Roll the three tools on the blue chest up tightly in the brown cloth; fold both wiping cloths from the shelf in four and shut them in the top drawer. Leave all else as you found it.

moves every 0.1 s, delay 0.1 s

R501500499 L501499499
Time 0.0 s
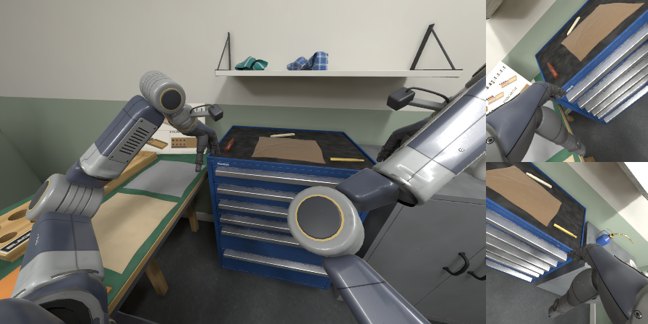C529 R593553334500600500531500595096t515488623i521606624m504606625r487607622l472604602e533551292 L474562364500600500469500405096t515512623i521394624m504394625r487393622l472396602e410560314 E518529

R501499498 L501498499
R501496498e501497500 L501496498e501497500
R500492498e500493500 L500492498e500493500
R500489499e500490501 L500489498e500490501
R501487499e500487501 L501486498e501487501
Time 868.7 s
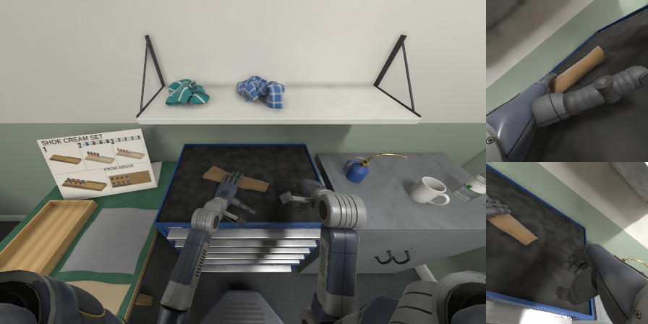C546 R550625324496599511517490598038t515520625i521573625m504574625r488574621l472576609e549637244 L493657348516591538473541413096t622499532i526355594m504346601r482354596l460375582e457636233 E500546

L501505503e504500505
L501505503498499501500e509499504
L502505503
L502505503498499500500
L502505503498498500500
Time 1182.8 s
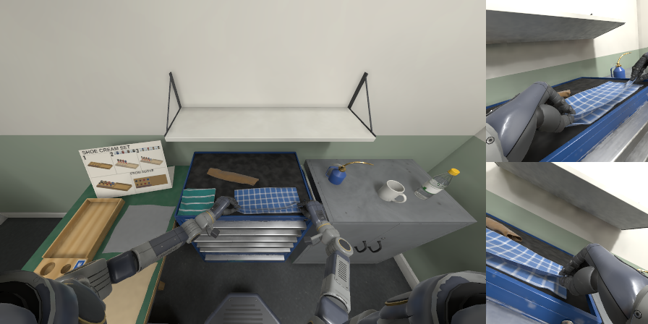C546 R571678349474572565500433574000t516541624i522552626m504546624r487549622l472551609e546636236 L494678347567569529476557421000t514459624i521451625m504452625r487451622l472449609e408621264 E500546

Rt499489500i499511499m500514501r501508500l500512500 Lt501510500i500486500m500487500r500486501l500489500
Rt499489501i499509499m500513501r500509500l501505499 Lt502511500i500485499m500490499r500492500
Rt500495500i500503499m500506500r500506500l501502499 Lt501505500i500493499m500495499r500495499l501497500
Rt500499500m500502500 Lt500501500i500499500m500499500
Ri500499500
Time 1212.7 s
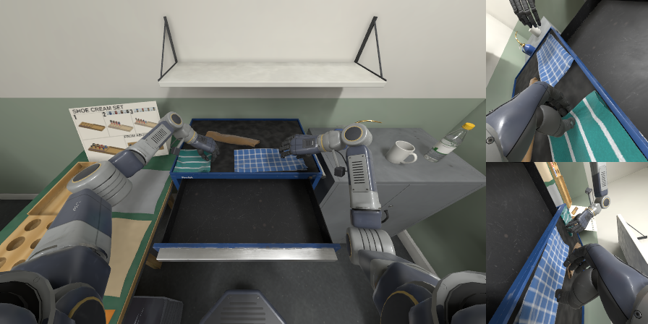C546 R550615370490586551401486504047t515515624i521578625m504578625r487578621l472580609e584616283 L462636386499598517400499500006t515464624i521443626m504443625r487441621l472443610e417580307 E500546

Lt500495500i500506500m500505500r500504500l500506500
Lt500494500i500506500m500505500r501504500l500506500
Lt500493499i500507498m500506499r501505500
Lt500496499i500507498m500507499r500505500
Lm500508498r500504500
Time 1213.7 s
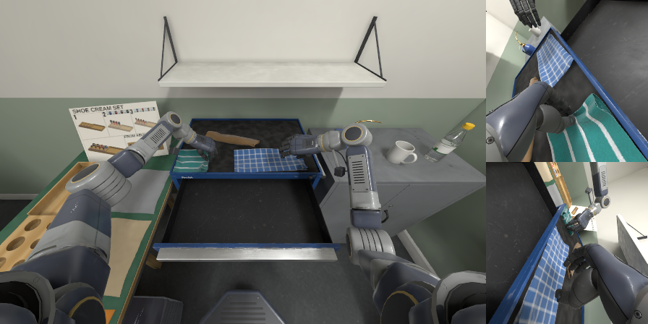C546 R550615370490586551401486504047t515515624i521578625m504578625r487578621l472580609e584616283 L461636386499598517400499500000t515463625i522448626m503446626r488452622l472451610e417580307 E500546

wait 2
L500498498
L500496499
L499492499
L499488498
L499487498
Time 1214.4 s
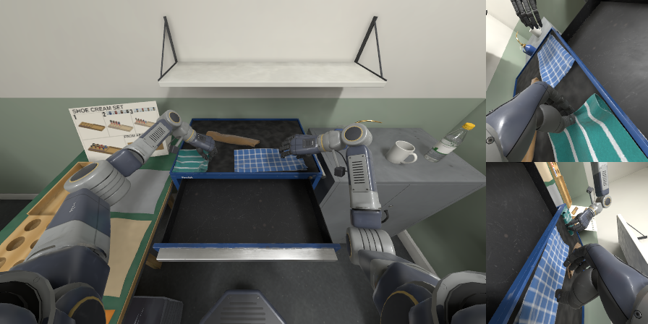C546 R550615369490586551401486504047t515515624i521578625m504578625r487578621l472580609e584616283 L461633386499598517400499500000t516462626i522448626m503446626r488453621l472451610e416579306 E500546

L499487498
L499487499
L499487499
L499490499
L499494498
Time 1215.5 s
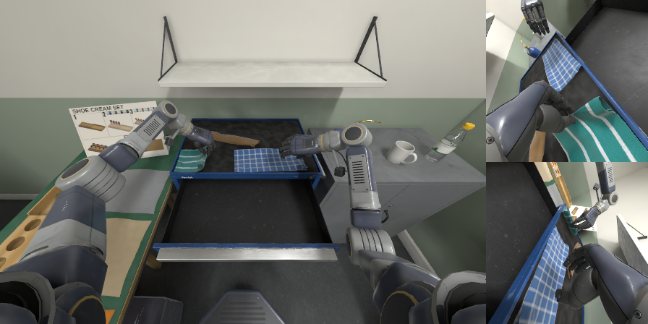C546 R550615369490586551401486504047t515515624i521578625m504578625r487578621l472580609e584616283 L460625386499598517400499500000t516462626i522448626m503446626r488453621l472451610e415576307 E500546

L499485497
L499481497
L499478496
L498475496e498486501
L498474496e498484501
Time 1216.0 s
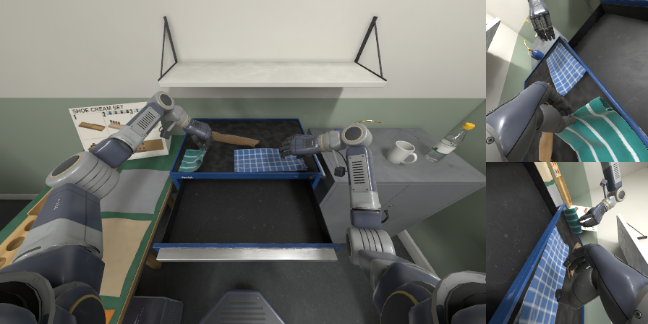C546 R550616369490586551401486504047t515515624i521578625m504578625r487578621l472580609e584617283 L459615385499598517400499500000t516462626i522448626m503446626r488453621l472451610e413571306 E500546

L498473495
L499472495
L498472496
L498473496
L499475496
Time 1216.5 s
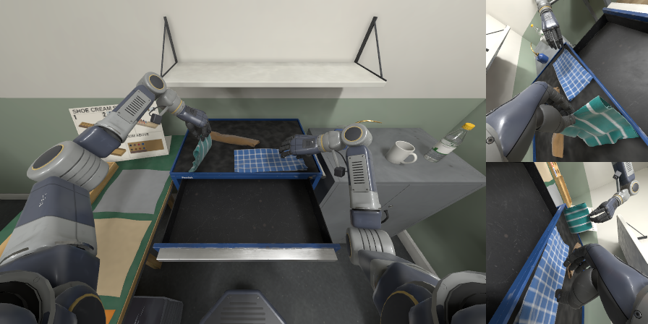C546 R550616369490586551401486504047t515515624i521578625m504578625r487578621l472580609e584617283 L458600383499598517400499500000t516462626i522448626m503446626r488453621l472451610e411564306 E500546

L499477496
L499481496
L499484497
L499488497e503491502
L499492498e503492502
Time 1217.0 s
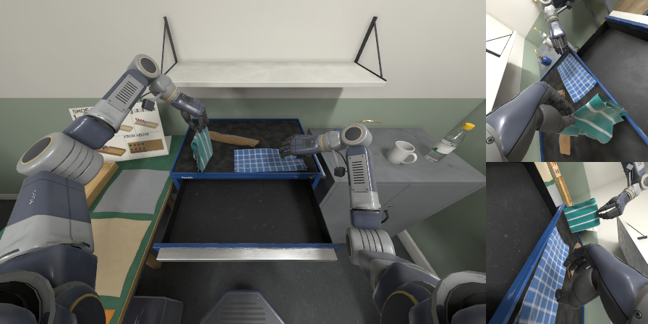C546 R550616369490586551401486504047t515515624i521578625m504578625r487578621l472580609e584617283 L458590382499598517400499500000t516462626i522448626m503446626r488453621l472451610e411559306 E500546

hold
hold
hold
hold
hold
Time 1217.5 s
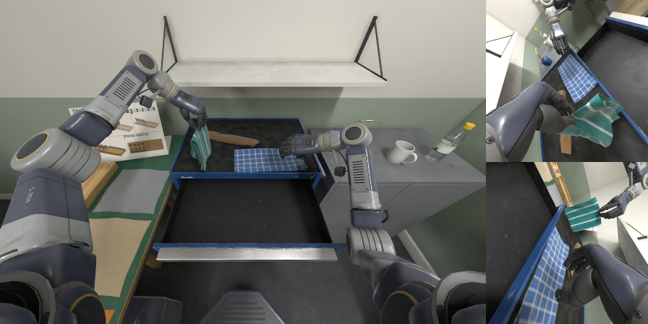C546 R550615369490586551401486504047t515515624i521578625m504578625r487578621l472580609e584616283 L458589382499598517400499500000t516462625i522448626m503446626r488453621l472451610e411558306 E500546

hold
hold
hold
hold
hold
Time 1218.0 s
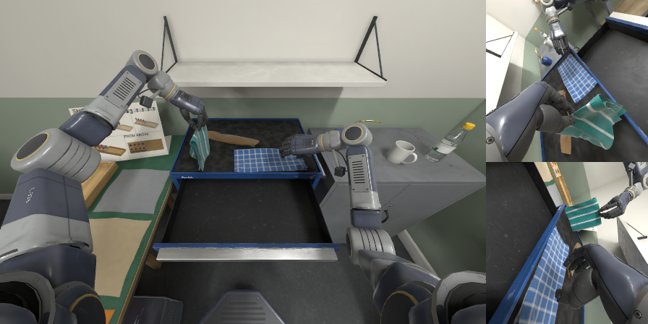C546 R550615369490586551401486504047t515515624i521578625m504578625r487578621l472580609e584616283 L458589382499598517400499500000t516462626i522448626m503446626r488453621l472451610e411558306 E500546

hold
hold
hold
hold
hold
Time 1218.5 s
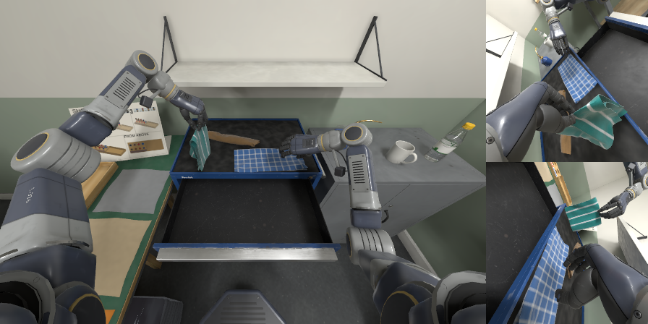C546 R550615369490586551401486504047t515515624i521578625m504578625r487578621l472580609e584616283 L458589382499598517400499500000t516462625i522448626m503446626r488453621l472451610e411558306 E500546

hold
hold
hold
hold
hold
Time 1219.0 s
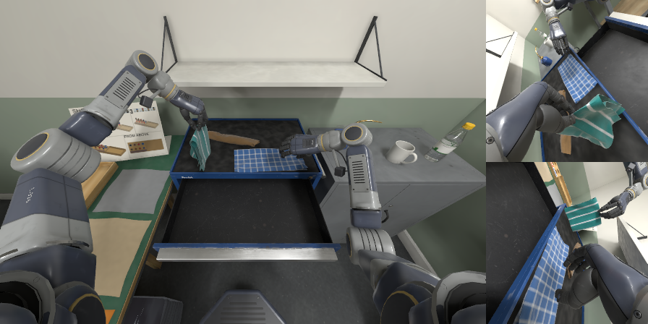C546 R550615369490586551401486504047t515515624i521578625m504578625r487578621l472580609e584616283 L458589382499598517400499500000t516462625i522448626m503446626r488453621l472451610e411558306 E500546

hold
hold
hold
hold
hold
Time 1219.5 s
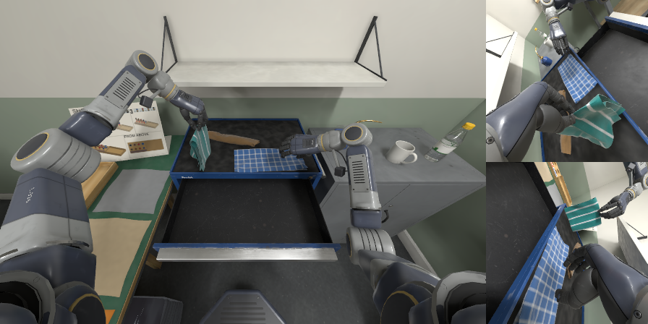C546 R550615369490586551401486504047t515515624i521578625m504578625r487578621l472580609e584616283 L458589382499598517400499500000t516462625i522448626m503446626r488453621l472451610e411558306 E500546

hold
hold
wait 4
L500499496
L500499494
L498499491
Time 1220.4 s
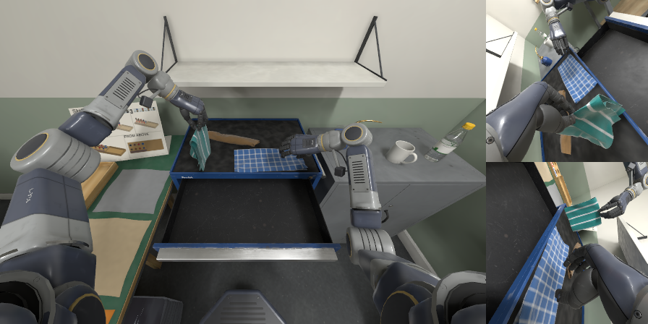C546 R550615369490586551401486504047t515515624i521578625m504578625r487578621l472580609e584616283 L458589382499598517400499500000t516462625i522448626m503446626r488453621l472451610e410558305 E500546

L498499487
L497500483
L496500480
L495499477
L495499476e483504486
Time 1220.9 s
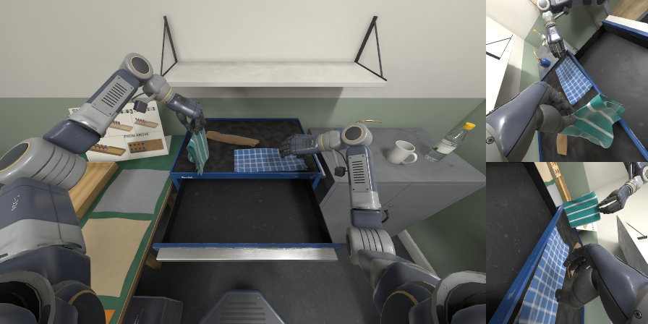C546 R550615369490586551401486504047t515515624i521578625m504578625r487578621l472580609e584616283 L456589374499598518400499500000t516462625i522448626m503446626r488453621l472451610e402561300 E500546

L495499475e483503486
L495499475e484503485
L495500475e484502485
L494500475e487505485
L494499476e488504486
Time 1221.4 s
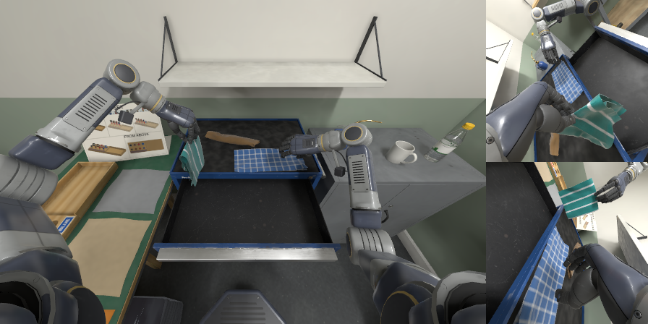C546 R550615370490586551401486504047t515515624i521578625m504578625r487578621l472580609e584616283 L453589360499598518400499500000t516462625i522448626m503446626r488453621l472451610e392563290 E500546

L494500476
L494501475
L493503476
L493505477
L493507477
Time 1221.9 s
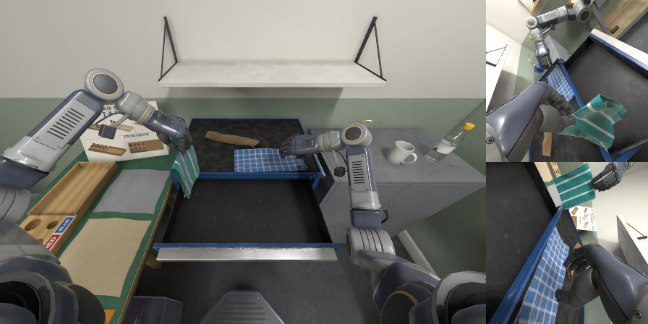C546 R550616370490586551401486504047t515515624i521578625m504578625r487578621l472580609e584616283 L449590347499598518400499500000t516462625i522448626m503446626r488453621l472451610e385567280 E500546

L493508478e491506483
L493510479e492506483
L494513481e493510483
L494516483
L494519487
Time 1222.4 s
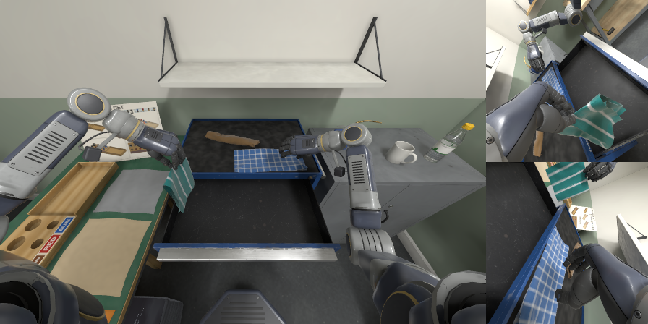C546 R551616370490586551401486504047t515515624i521578625m504578625r487578621l472580609e584617283 L446597337499598518400499500000t516462625i522448626m503446626r488453621l472451610e380572270 E500546

L495521491
L496522493
L497522494e499512491
L497523495e500511492
L498523496e501512493
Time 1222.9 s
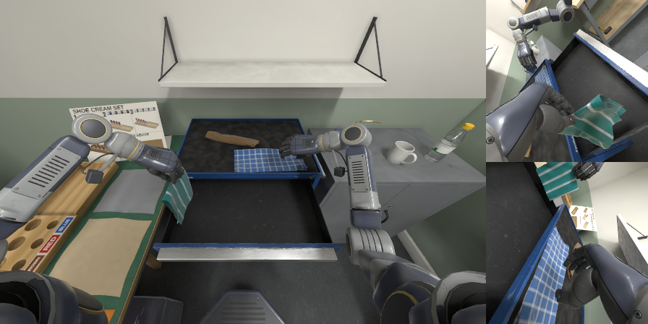C546 R551615370490586551401486504047t515515624i521578625m504578625r487578621l472580609e584616284 L443609333499598517400499500000t516462625i522448626m503446626r488453621l472451610e380580264 E500546

L501523497e502511496
L505523498
L508522499
L512520499
L516517499501500502500
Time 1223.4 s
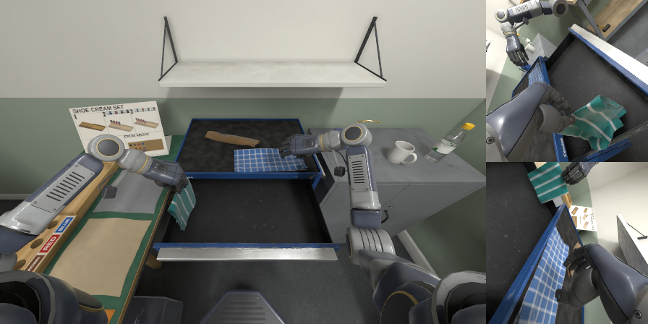C546 R551615370490586551401486504047t515515624i521578625m504578625r487578621l472580609e584616284 L445622332499599517400499500000t516462625i522448626m503446626r488453621l472451610e381587262 E500546

L519514498501500503500
L520513498501500503500
L520513498502500503500e505501512
L519513499502500503500e505500512
L516512499501500503500
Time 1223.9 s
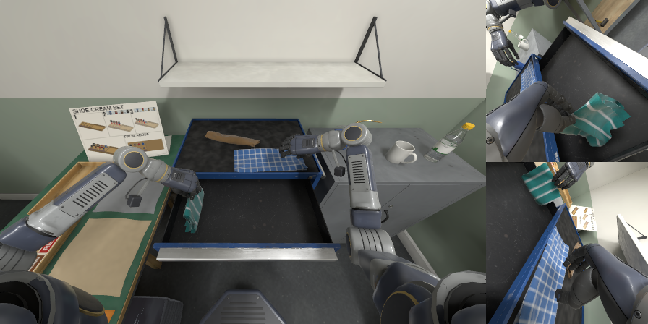C546 R550615370490586551401486504047t515515624i521578625m504578625r487578621l472580609e584616284 L455631332494598519400493500000t516462625i522448626m503446626r488453621l472451610e384588268 E500546

L513510499501500502500
L510508498501500502500
L506505498
L504503499
hold
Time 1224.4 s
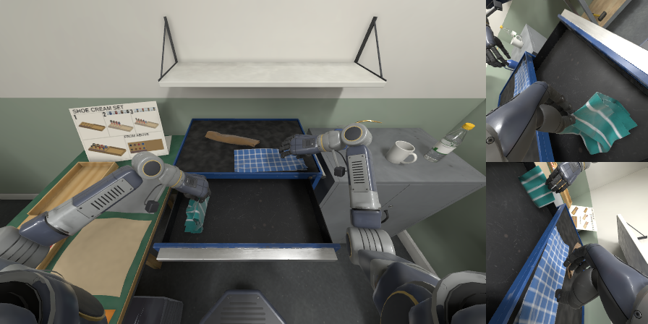C546 R550616370490586551401486504047t515515624i521578625m504578625r487578621l472580609e584616284 L460636332490597520401490500000t516462625i522448626m503446626r488453621l472451610e386590271 E500546

hold
hold
hold
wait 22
L502501499501500501500
L504503499
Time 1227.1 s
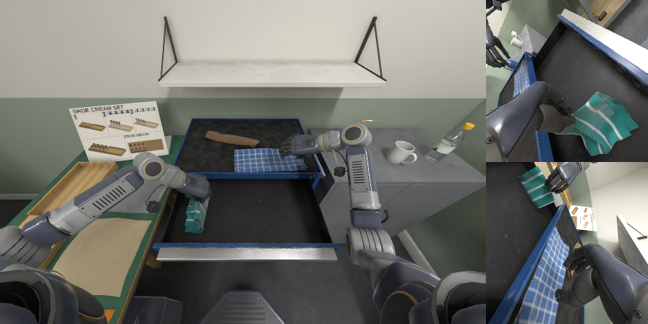C546 R550616370490586551401486504047t515515624i521578625m504578625r487578621l472580609e584616284 L461636332489597521401489500000t516462625i522448626m503446626r488453621l472451610e386590271 E500546

L508505499500501502500
L511508499500500503500
L513510499501500504500
L514511498501500504500
L515512498501500504500
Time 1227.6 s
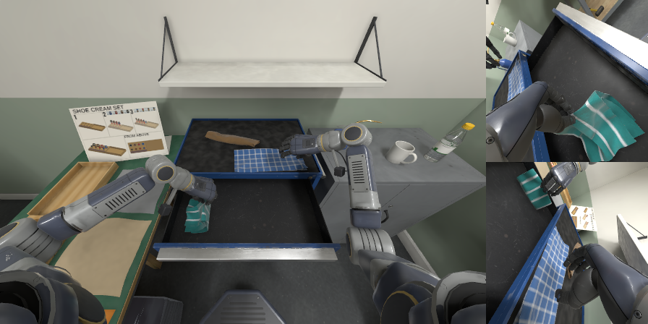C546 R550616370490586551401486504047t515515624i521578625m504578625r487578621l472580609e584616283 L467641332484596521401483500000t516462625i522448626m503446626r488453621l472451610e389591276 E500546

L515512499501500504500e510500516
L515513499501500504500e510500516
L515513499501501504500e512502515
L515512498501501504500e513503514
L515512498501500504500e513503514
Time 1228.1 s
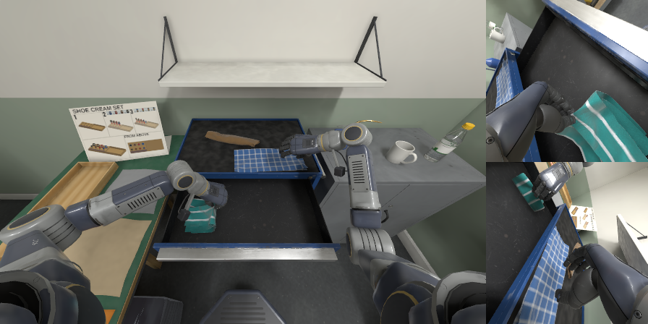C546 R550616370490586551401486504047t515515624i521578625m504578625r487578621l472580609e584616283 L475649332476594523403475501000t516462625i522448626m503446626r488453621l472451610e395592285 E500546

L514513499501500504500e514503515
L514513499501500504500
L514513499501500504500
L515513498501500504500
L515512498500500503500
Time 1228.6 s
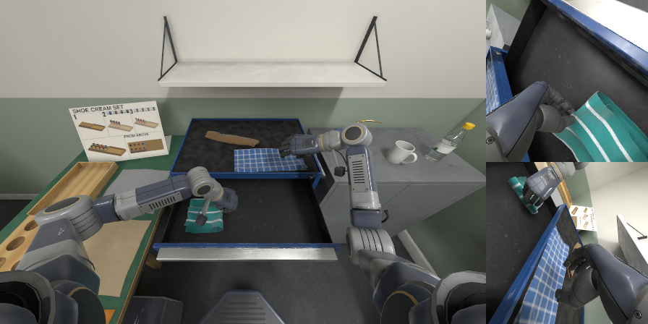C546 R550615370490586551401486504047t515515624i521578625m504578625r487578621l472580609e584616284 L483656332468592524405467500000t516462625i522448626m503446626r488453621l472451610e404593292 E500546

L515511499500500502500
L513509499
L511508498
L508505499
L505503499
